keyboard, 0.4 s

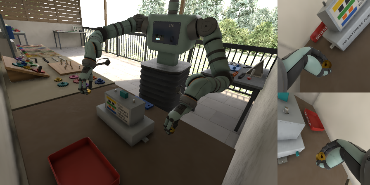R -227 290 570, 0 100 0, -26 0 -97, 21, tips 13 21 104, 20 56 105, 5 55 105. L 154 355 405, -1 100 0, 76 0 65, 22, tips 13 -21 104, 20 -55 105, 5 -55 105. Base. Camera 1185, 3 44 90, 100 -7 0

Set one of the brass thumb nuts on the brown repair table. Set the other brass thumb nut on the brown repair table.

R> a13 f63 w4 e4 x15 L> f15 s1 e1 x15
